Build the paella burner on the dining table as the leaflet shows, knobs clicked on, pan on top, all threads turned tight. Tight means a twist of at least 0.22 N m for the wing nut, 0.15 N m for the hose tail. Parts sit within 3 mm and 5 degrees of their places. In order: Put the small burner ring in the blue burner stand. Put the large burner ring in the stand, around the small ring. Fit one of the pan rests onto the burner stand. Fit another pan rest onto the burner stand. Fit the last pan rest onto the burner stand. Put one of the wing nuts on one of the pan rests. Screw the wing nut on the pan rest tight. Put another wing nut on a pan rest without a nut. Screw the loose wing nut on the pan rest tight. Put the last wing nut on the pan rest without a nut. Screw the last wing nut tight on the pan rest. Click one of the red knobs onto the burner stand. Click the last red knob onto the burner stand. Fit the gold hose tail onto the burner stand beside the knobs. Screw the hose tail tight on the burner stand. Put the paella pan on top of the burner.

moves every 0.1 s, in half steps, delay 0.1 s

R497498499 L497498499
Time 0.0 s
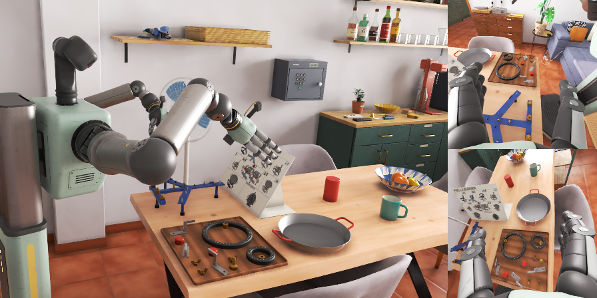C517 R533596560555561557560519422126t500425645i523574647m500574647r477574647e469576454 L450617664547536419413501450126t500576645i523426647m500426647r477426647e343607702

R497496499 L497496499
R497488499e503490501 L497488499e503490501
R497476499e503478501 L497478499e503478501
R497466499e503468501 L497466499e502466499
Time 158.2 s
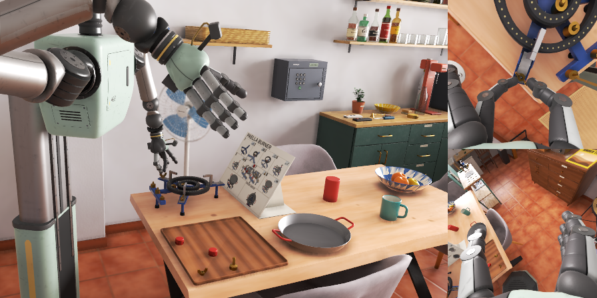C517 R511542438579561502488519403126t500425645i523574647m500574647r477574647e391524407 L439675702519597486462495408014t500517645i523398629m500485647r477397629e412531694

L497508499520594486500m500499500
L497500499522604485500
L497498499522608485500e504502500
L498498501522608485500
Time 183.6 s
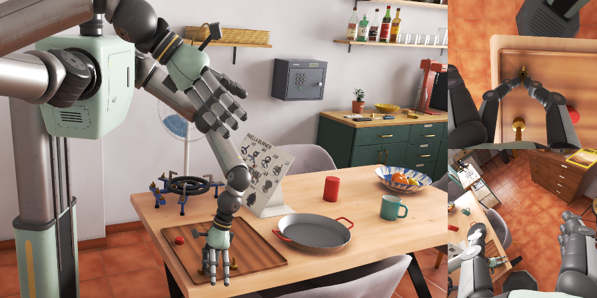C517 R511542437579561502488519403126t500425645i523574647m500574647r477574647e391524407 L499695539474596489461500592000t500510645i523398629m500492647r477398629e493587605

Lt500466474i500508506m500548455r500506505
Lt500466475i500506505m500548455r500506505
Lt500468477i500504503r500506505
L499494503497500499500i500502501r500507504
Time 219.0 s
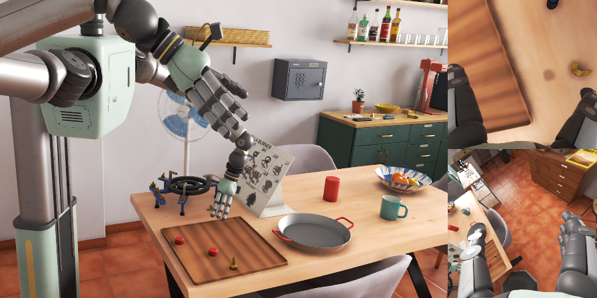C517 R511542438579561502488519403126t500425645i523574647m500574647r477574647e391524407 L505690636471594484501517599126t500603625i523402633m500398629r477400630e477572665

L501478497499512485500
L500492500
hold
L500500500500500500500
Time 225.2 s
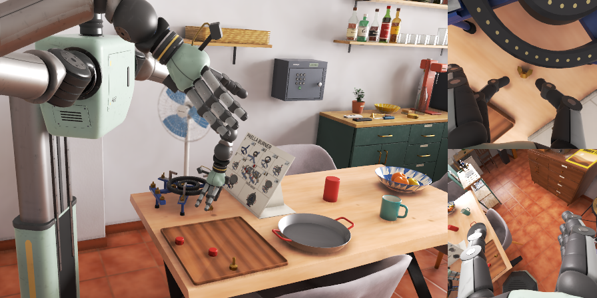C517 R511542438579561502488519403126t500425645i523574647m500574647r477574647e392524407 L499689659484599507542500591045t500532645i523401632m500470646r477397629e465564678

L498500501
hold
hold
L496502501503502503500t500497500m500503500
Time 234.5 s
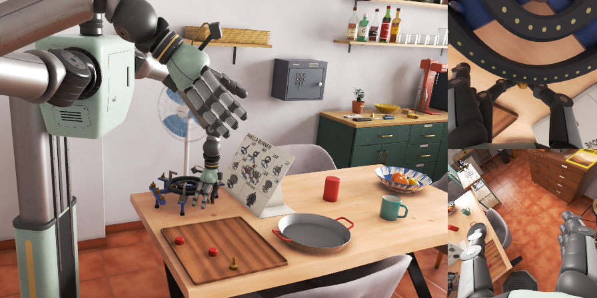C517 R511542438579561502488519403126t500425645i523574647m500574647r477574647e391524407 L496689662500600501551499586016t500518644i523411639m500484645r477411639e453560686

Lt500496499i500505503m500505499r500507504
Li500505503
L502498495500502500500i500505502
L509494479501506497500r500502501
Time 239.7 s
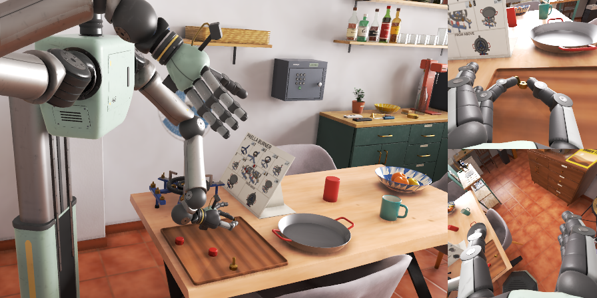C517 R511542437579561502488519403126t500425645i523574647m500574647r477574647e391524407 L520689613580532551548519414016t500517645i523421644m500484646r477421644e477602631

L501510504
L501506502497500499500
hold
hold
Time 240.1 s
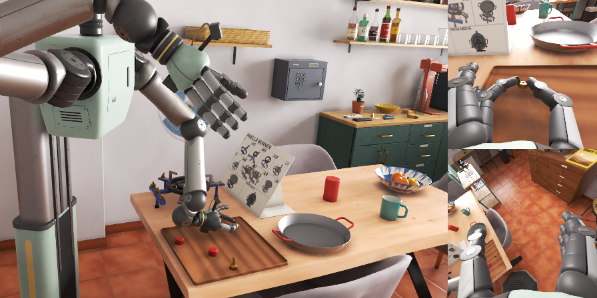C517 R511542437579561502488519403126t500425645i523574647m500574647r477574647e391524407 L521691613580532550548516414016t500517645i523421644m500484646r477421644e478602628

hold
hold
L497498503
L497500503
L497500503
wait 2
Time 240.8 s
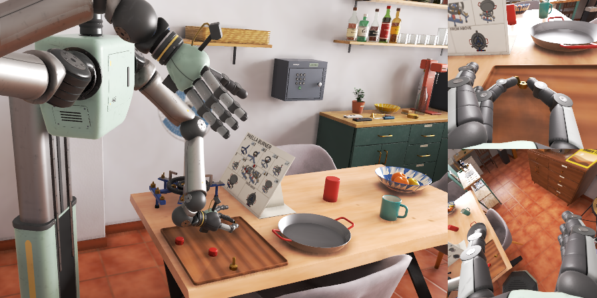C517 R511542437579561502488519403126t500425645i523574647m500574647r477574647e391524407 L521692613580532550548516414016t500517645i523421644m500484646r477421644e478602628

hold
L498500501
L498502501
L496506501
L496506501
L496506500
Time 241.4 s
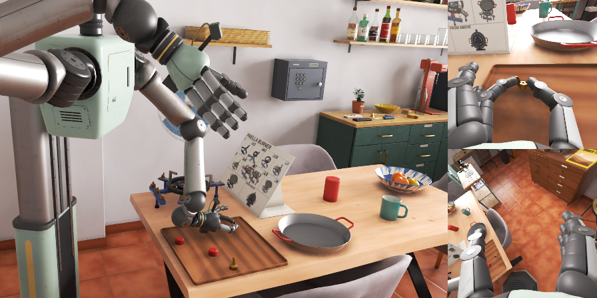C517 R511542437579561502488519403126t500425645i523574647m500574647r477574647e391524407 L520693613580532550548516414016t500517645i523421644m500484646r477421644e478602627

L496506500
L496504500
L496504501
L496504501
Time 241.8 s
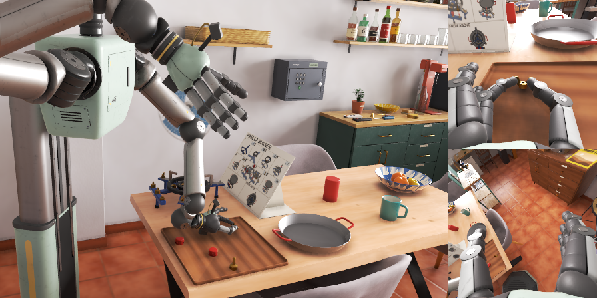C517 R511542437579561502488519403126t500425645i523574647m500574647r477574647e391524407 L520694613580532550548516414016t500517645i523421644m500484646r477421644e477603625

L497504499
L499498503t500495498m500508497
L499498503r500501501
Li500501501r500502501
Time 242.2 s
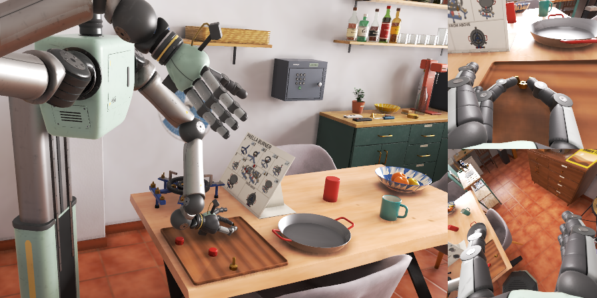C517 R511542437579561502488519403126t500425645i523574647m500574647r477574647e391524407 L520694613580532550548517414016t500517644i523421644m500484646r477420644e477603625

hold
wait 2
L496500500503500501500t500493497i500501500m500510496
L496500500506500504500t500492497m500512495
L495500498505500502500t500491497m500513495
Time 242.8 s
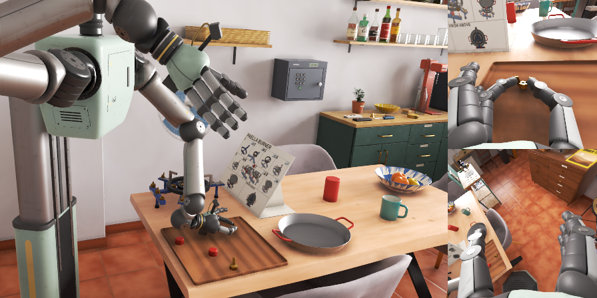C517 R511542437579561502488519403126t500425645i523574647m500574647r477574647e391524407 L519694612580532551548518414016t500517644i523422645m500484646r477422644e477604625

L493500498503500501500
L493500498
L494500500t500491496m500514494
Lt500490496m500515494
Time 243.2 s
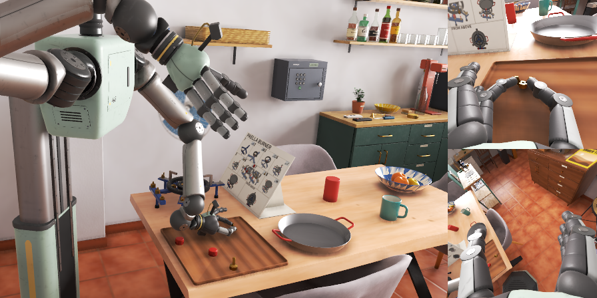C517 R511542437579561502488519403126t500425645i523574647m500574647r477574647e391524407 L519694612579532552547520414016t500517645i523423645m500484646r477422645e476604625

Lm500516493
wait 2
Lt500492496i500497499m500513494r500498499
Lt500501499i500489494m500502498r500490495
Lt500512500i500482490m500490500r500484491
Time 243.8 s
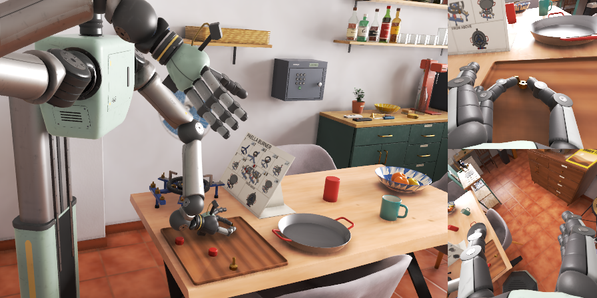C517 R511542437579561502488519403126t500425645i523574647m500574647r477574647e391524407 L519694612579532552547520414016t500517644i523421644m500484645r477421644e476604625

Lt500515501i500486492m500485502r500481488
Lt500514501i500487491r500485489
Lt500508500i500492493m500492501r500490492
Li500493494r500495496
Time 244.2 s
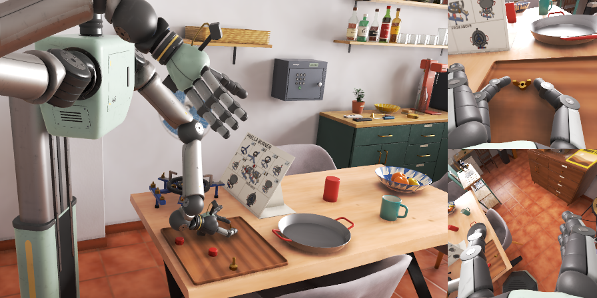C517 R511542437579561502488519403126t500425645i523574647m500574647r477574647e392524407 L518694612579532552547520414042t500530645i523402634m500471647r477401632e476604625

hold
hold
L498498501i500497497
hold
hold
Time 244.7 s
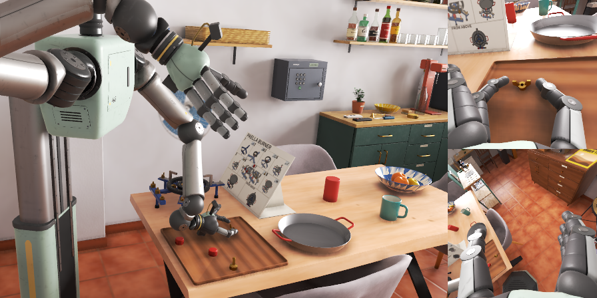C517 R511542437579561502488519403126t500425645i523574647m500574647r477574647e392524407 L518694612579532552547520414046t500533645i523399631m500469647r477397629e476604625

Li500497497
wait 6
L496492501t500499500i500498498m500502500
L490468495t500495500m500506500
L484446491499500503500t500492500m500509500
L488448496495498510500t500489500m500511500
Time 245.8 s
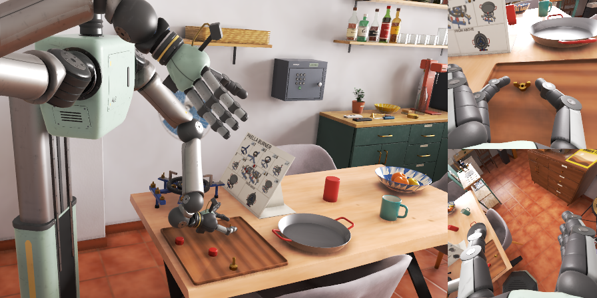C517 R511542437579561502488519403126t500425645i523574647m500574647r477574647e391524407 L517690611579533552547521414040t500531645i523400632m500472647r477397629e475604628

L496466500490498519500t500489500i500497497m500507500
L503478501485498527500t500496500m500506500
L507488502484498532500t500496500m500504500
L510494503484498532500t500497499i500497497m500506498
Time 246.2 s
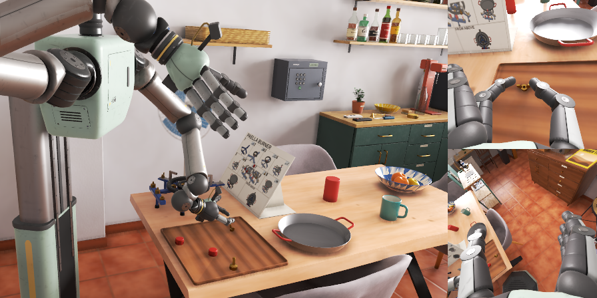C517 R511542437579561502488519403126t500425645i523574647m500574647r477574647e391524407 L516683610571550549545521413022t500521645i523401632m500481647r477397629e473601641

L508494503482496532500t500486495i500499499m500521491r500503502
L508494503482496532500t500498500i500496497m500501500r500501500
L506496504482498532500t500496499i500497497m500505499r500501500e494484528
L508496503484498532500t500504502i500496496m500490504r500498498e488494524
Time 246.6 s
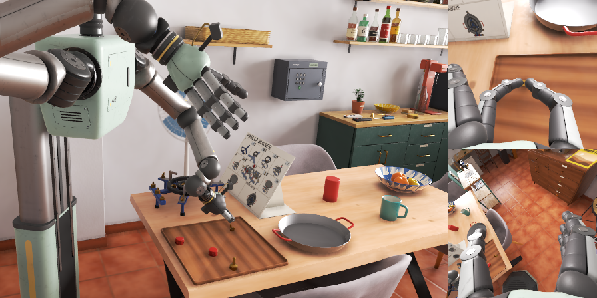C517 R511542437579561502488519403126t500425645i523574647m500574647r477574647e391524407 L518683610555571543542521412005t500514643i523400632m500492644r477399630e472597649

L508498505484498532500t500503502
L508498503482496532500r500499500e513482506
L510496505483496534500r500499500
L510498503483498534500
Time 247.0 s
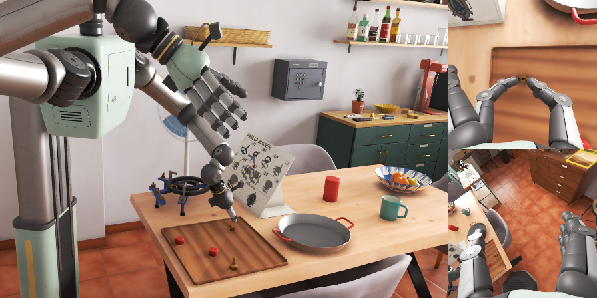C517 R511542437579561502488519403126t500425645i523574647m500574647r477574647e391524407 L520683610534587534539520410015t500517645i523398629m500485646r477397629e472594652

L508500503482498532500e531470497
L506500504483496534500e542458493
L508500503485496534500e542458486
L507504502483496534500e540462482
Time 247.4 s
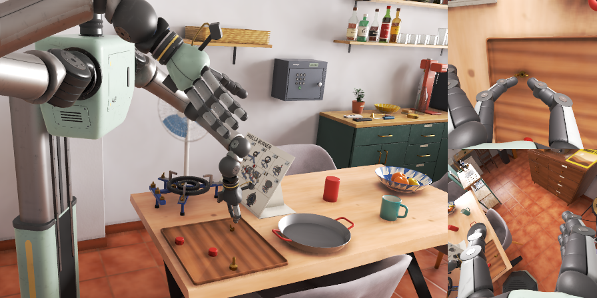C517 R511542437579561502488519403126t500425645i523574647m500574647r477574647e391524407 L521684611510597524536519409016t500518645i523398629m500484646r477397629e478588652

L505504502484492530500e537466479
L503500501492462512500e530468484
L498498501500428496500e526468490
L496500501506412487500e519474493
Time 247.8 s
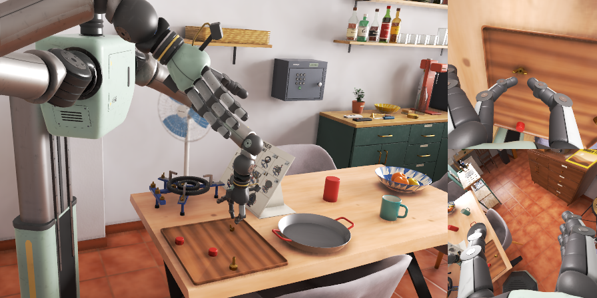C517 R511542437579561502488519403126t500425645i523574647m500574647r477574647e391524407 L522684611492598515559517421016t500518645i523398629m500484646r477397629e487578648

L496498501508410486500
L498498501506414487500e505496496
L499500503506412487500
L499498503508410486500e499504498
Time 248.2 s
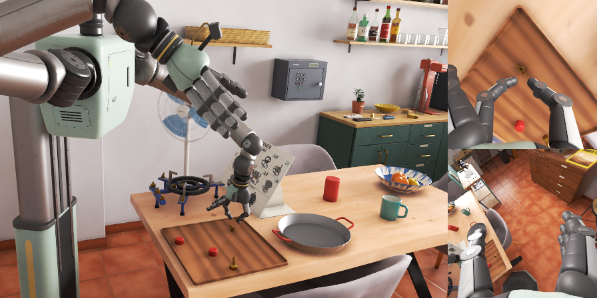C517 R511542437579561502488519403126t500425645i523574647m500574647r477574647e391524407 L522684611492599515596512475016t500518645i523398629m500484646r477397629e488577648

L496500501508410486500e501500497
L498500501508412486500
L498498501506418487500e501500497
L496498501503448492500
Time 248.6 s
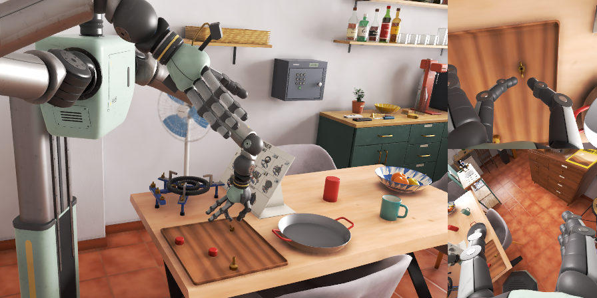C517 R511542437579561502488519403126t500425645i523574647m500574647r477574647e391524407 L522685611492598516594503533016t500518645i523398629m500484646r477397629e487577648

L499498503
hold
hold
L498518501
L497534499499502498500
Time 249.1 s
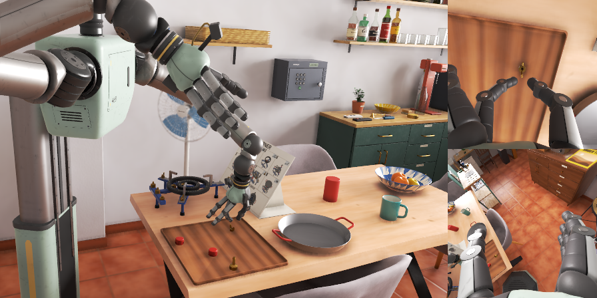C517 R511542437579561502488519403126t500425645i523574647m500574647r477574647e391524407 L522684611491598515588500547016t500518645i523398629m500484646r477397629e487577648

L497538499
L497530499
L498524501
L499518503t500498500m500501500
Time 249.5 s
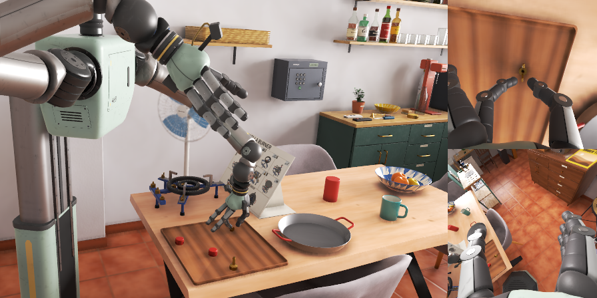C517 R511542437579561502488519403126t500425645i523574647m500574647r477574647e391524407 L522693610492598515589500547016t500518645i523398629m500484646r477397629e487581645

L498512501t500495500m500504500
Lt500495500
L498500501t500495500m500504500
Lt500495500m500505500
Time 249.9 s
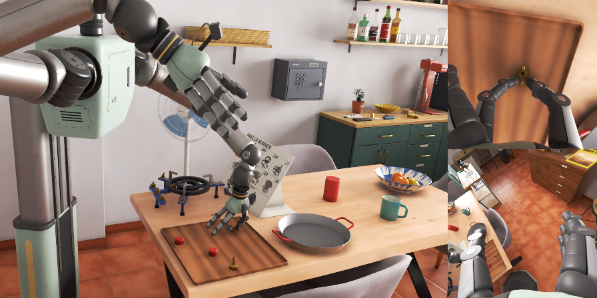C517 R511542437579561502488519403126t500425645i523574647m500574647r477574647e391524407 L522695610492599515588500547010t500515645i523398629m500487646r477397629e487582644

Lt500495500
Lt500495500m500505500
Lt500495500m500505500
Lt500493497i500501501m500511495r500501501
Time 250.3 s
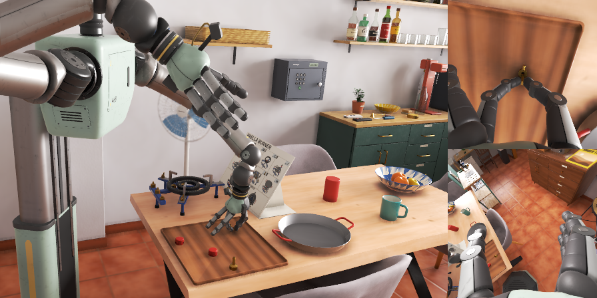C517 R511542437579561502488519403126t500425645i523574647m500574647r477574647e391524407 L522695610492599515589500547001t500510645i523398629m500491647r477397629e487582644

Lt500479488i500504503m500531480r500503503
Lt500468477i500506505m500545461r500506505
Lt500466474i500506505m500547456r500508506
Lt500466475i500506505m500548456r500506505
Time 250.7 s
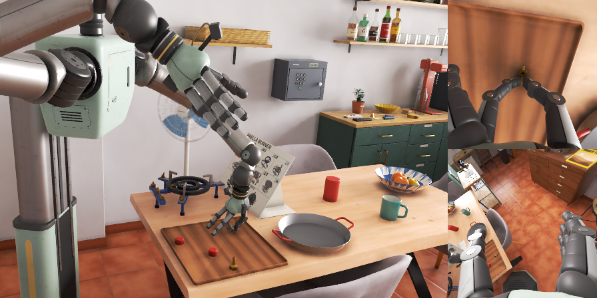C517 R511542437579561502488519403126t500425645i523574647m500574647r477574647e391524407 L522695610492599515589500546000t500507644i523401632m500493646r477400632e487582644

L499496503499500503500i500506505r500506505
L499476503492500514500i500507504r500507505
L500454506487498522500i500507504r500505504
L498442522490484512500i500507504r500503502e506466526
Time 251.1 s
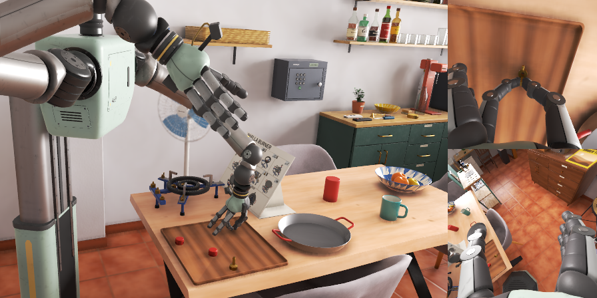C517 R511542437579561502488519403126t500425645i523574647m500574647r477574647e391524407 L522691611486598512588507547000t500506644i523410638m500493646r477410639e488580644

L492440540497472497500t500468476i500507504r500503502e489454560
L484450560499466492500e470458578
L481464569498464490500i500506503
L484472577498462490500i500506503
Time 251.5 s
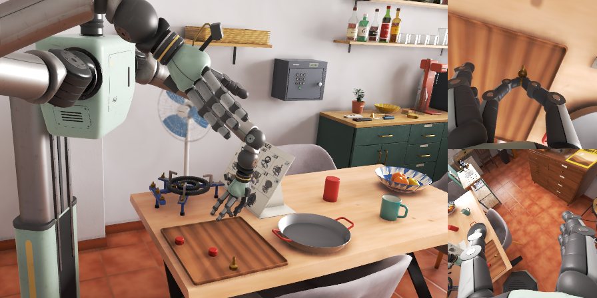C517 R511542437579561502488519403126t500425645i523574647m500574647r477574647e391524407 L521681618484599506579509561000t500506644i523416642m500493646r477412641e485572655

L484478577498464490500
L484484577497464493500
L482486575497466493500
L482486577496464491500
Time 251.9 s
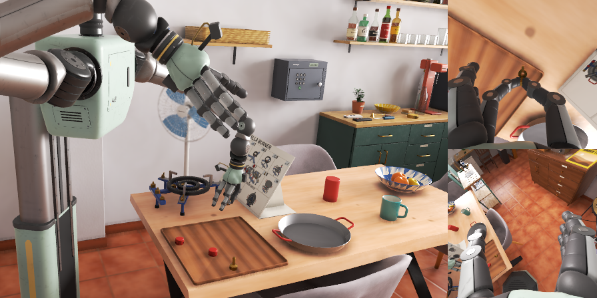C517 R511542438579561502488519403126t500425645i523574647m500574647r477574647e391524407 L517676634490600501559505580000t500506644i523422645m500493646r477413641e473568671

L481488578496464491500
L483490579495464493500
L483492579493464494500
L484492577495464491500
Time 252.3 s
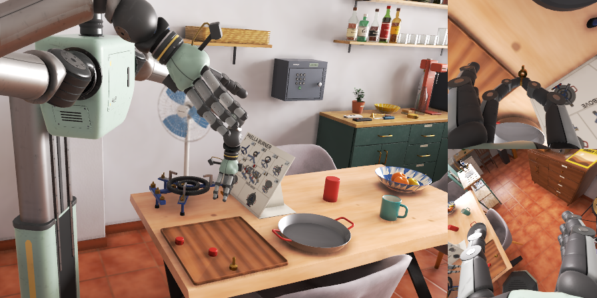C517 R511541438579561502488519403126t500425645i523574647m500574647r477574647e391524407 L514674651497600497535504593000t500506644i523422645m500493646r477413641e460563681

L482494577495464493500
L482494577493466494500
L483494579492464495500t500468477m500549455
L481498578492464495500
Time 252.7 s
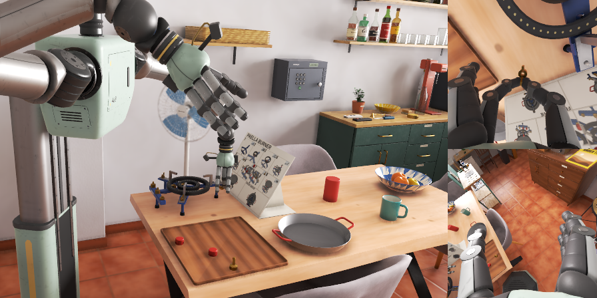C517 R511542438579561502488519403126t500425645i523574647m500574647r477574647e392524406 L511673668503600492509507599000t500506644i523422645m500493646r477413641e450558688

L482498577492464495500
L483498579492464495500
L482500575490466495500
L482502575490466495500
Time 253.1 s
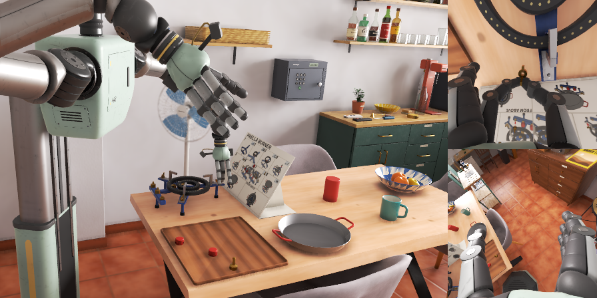C517 R511542438579561502488519403126t500425645i523574647m500574647r477574647e392524406 L508672685510599488482514597000t500506644i523422645m500493646r477413641e442554691

L484504570490462497500
L490502542489444504500
L495500515486424509500
L497498499488418513500
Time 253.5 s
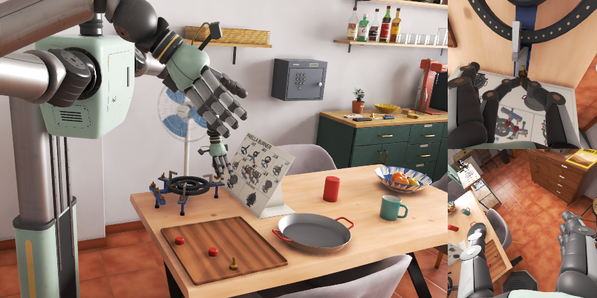C517 R511541438579561502488519403126t500425645i523574647m500574647r477574647e392524406 L505673699515597484445522581000t500506644i523422645m500493646r477413641e440553692

L497498497486416514500
L499498498486416514500
L498498501486414514500
L497498499486414514500
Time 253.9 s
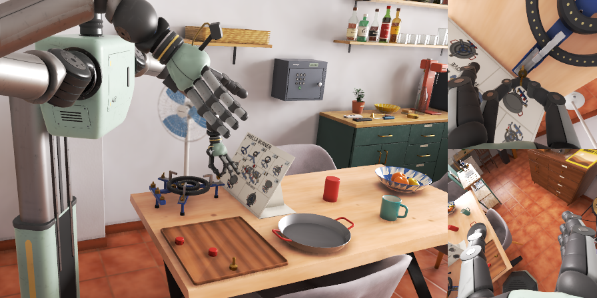C517 R511542438579561502488519403126t500425645i523574647m500574647r477574647e392524406 L505673699515597484409520537000t500506644i523422645m500493646r477413641e439554692

L497500499488422513500
L497500503490448508500
L497502508494478502500
L497502508
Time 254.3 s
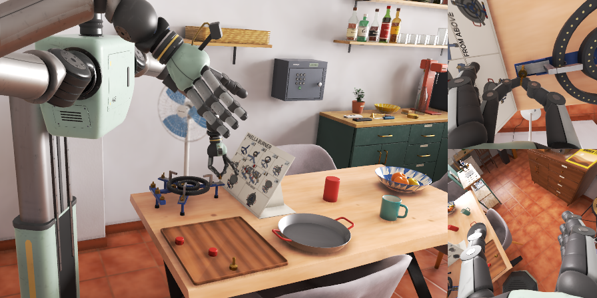C517 R511542438579561502488519403126t500425645i523574647m500574647r477574647e392524406 L505674700515597484402512483000t500506644i523422645m500493646r477413641e439554692

hold
hold
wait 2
L499496498
L499496496
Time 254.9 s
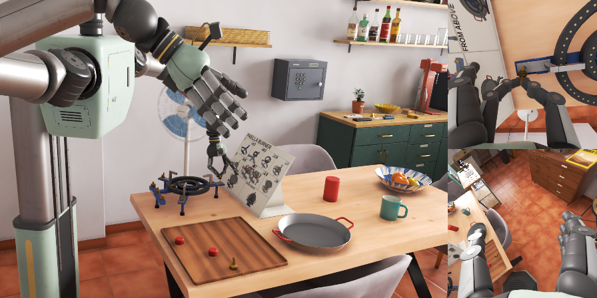C517 R511542438579561502488519403126t500425645i523574647m500574647r477574647e392524406 L505674701516597483403512480000t500506644i523422645m500493646r477413641e439555691

L499496496500498500500
hold
hold
Lm500549454
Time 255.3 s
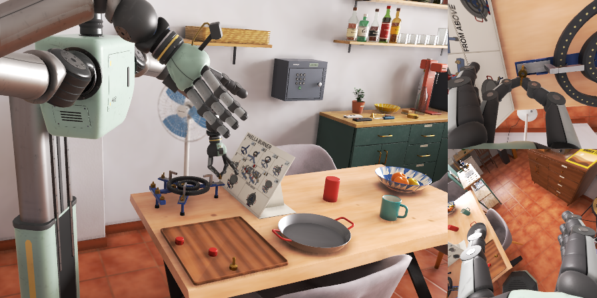C517 R511542438579561502488519403126t500425645i523574647m500574647r477574647e392524406 L505674700516597483403512480000t500506644i523422645m500493646r477413641e439554692

hold
L498498494504500500500
L499498492507500502500
L500500494
L500502496
L499504498
